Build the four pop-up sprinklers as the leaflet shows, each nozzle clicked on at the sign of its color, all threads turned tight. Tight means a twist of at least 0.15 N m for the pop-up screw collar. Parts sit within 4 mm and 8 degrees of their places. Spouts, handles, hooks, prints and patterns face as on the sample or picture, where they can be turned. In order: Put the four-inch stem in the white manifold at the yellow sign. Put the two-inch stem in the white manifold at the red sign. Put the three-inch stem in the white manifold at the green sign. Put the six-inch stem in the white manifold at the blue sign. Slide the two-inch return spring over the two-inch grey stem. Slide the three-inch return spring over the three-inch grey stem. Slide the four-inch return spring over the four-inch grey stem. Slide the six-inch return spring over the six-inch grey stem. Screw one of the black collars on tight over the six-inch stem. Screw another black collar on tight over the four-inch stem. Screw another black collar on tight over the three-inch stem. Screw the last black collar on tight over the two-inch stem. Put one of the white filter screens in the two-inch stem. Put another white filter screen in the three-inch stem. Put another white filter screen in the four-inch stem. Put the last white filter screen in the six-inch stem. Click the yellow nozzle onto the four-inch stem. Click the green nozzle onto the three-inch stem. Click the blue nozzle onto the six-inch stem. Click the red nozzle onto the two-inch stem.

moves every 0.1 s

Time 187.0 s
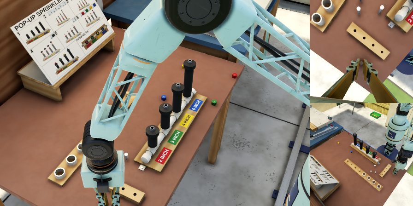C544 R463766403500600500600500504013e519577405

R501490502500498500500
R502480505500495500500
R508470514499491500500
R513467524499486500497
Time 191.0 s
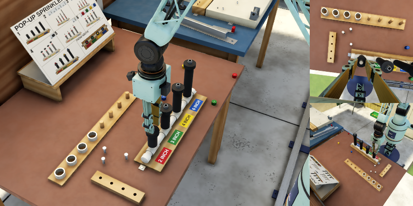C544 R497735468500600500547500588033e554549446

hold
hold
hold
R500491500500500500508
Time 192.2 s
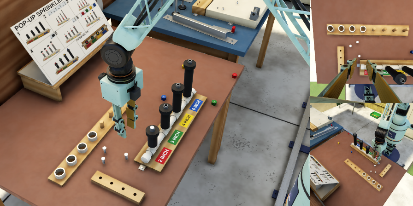C544 R472735461501600500558499581041e543556440

R457528488500507502500
R462533489500507502500
R466536490500506503500
R471539491500506503500
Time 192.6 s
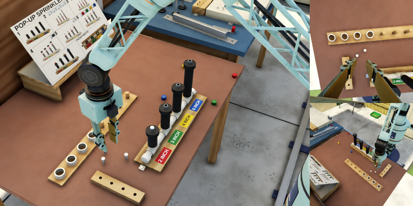C544 R456750456502600500566498575041e528571439

R478538493500506502500
R488529496500504502500
R495519498500502503500
R499508500
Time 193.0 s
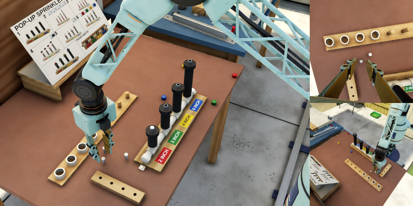C544 R451760455501600500570499571041e519581438

hold
hold
hold
R500506500
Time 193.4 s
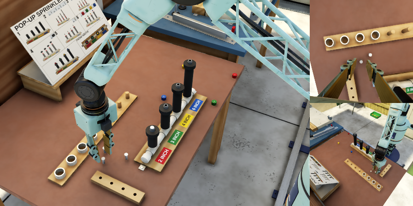C544 R451761455500600500570500571041e519581439

R500512500
R500512500
R500508500
hold
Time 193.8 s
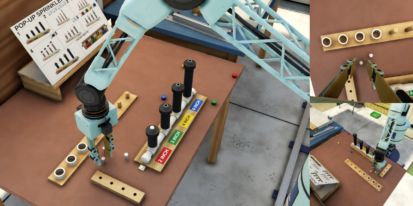C544 R451765455500600500570500571041e517584439

R500502500
hold
R500500500500500500470
hold
hold
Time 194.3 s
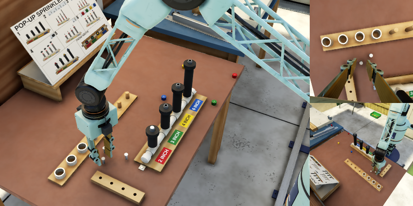C544 R451766455500600500570500571040e517584439

hold
hold
hold
hold
hold
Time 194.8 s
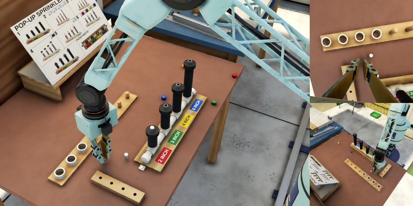C544 R451766455500600500570500571013e517584439

R501490500
R504479502500499500500
R513468508500497500500
R522464514500496499500
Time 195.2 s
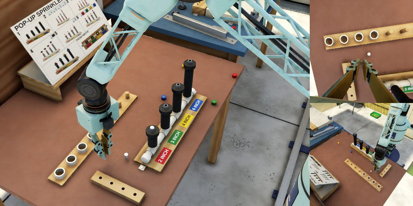C544 R453757456499600501569500573013e522578439

R530463518499496499500
R533464521499495499500
R535467522500495499500
R536468522500495498500
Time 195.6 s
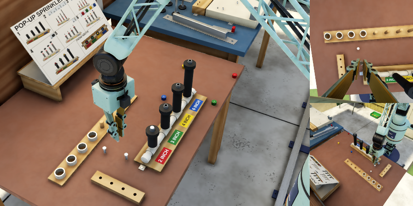C544 R467742465498600500563501577013e537563444

R536469522500495498500
R537471524500495498500
R538471524500495498500
R538472524500495498500
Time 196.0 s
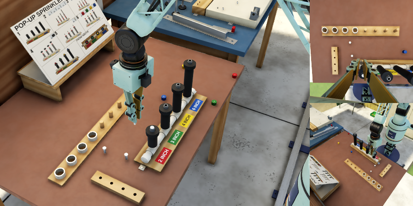C544 R483728475498600500557501582013e552551448

R538472524500495498500
R538472523501495498500
R537473523501495498500
R536476522500496497500
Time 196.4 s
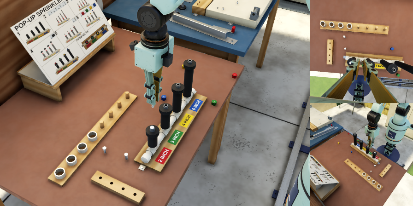C544 R500716485498600500550501586013e569541450

R530485520500497497500
R522494514501497498500
R512503508501498498500
R505508503
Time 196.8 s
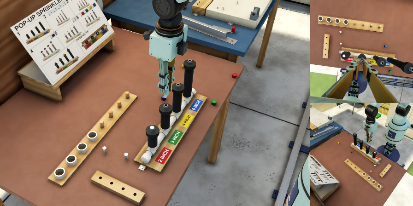C544 R510712492498600500547501588013e576538452

R501508501
hold
hold
hold
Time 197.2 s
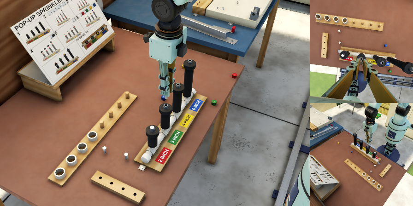C544 R510714492500600500547500588013e575539453

R499509500
R499517501
R499519501
R500514500
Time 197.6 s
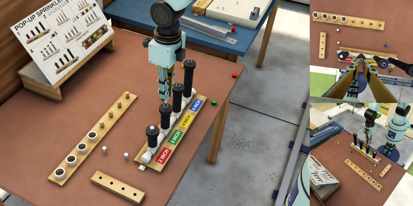C544 R510720492501600500547500588013e571541455

R500510500
R500509500
R500511500
R500514500
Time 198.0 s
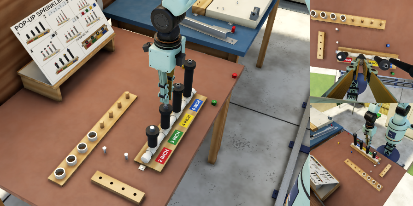C544 R510724492500600500547500588013e568544457

R500514500
R500511500500500500520
R500506500
hold
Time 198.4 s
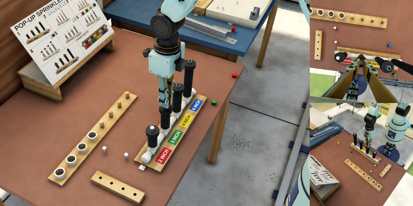C544 R510730492501600500547500588018e565546458

hold
hold
hold
hold
hold
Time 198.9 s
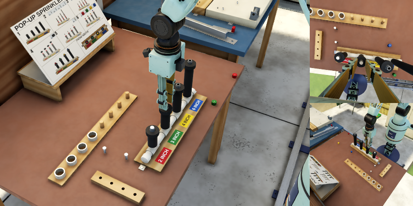C544 R510729492500600500547500588033e565546458

R500492499500500501508
R498483498
R494482495
R486489491
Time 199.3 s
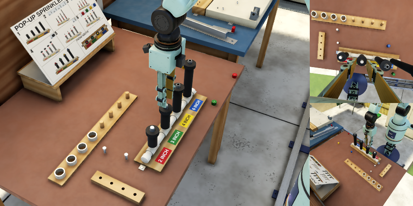C544 R509724491499600500547500588041e568543456

R476498483
R469505476
R463512473
R463517472
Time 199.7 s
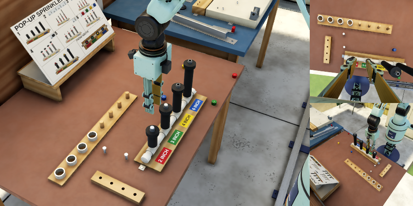C544 R496725482500600500547499588041e560546450

R465522472
R468526473
R470529474
R473534475
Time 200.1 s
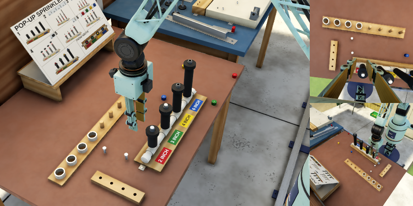C544 R482736470501600501547499588041e545556445

R477538477
R482540480
R487540486
R492536492
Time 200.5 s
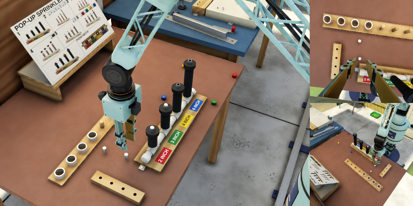C544 R473753461501600501547499588041e531568443

R497526497
R500515499
R501506500
hold
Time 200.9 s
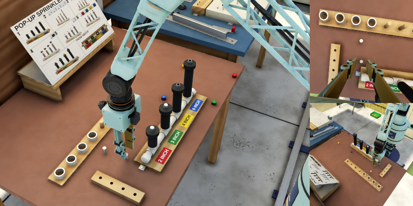C544 R472761460500600500547500588041e527573444

hold
hold
R500506500
R500511500
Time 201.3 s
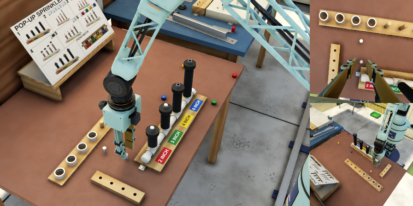C544 R472762460500600500547500588041e527573444

R499512500
R499508500
R500504500
hold
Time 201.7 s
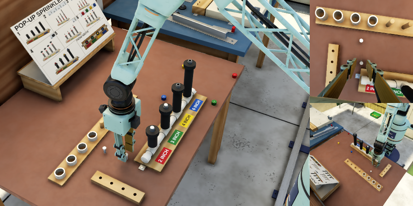C544 R472766460500600500547500588041e524576445

hold
R500500500500500500470
hold
hold
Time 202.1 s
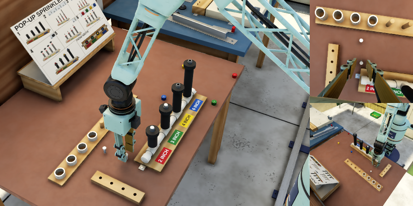C544 R472766460500600500547500588039e524576445

hold
hold
hold
hold
hold
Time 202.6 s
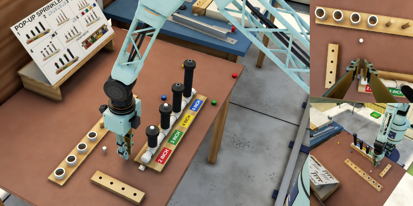C544 R472766460500600500547500588013e524576445

R501490501
R503479504
R508469511
R512464518
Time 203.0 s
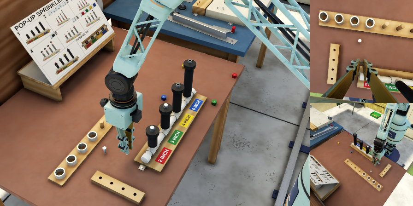C544 R474758462499600500547500588013e530570445

R517462523500499499500
R521462527
R522465529
R523465530
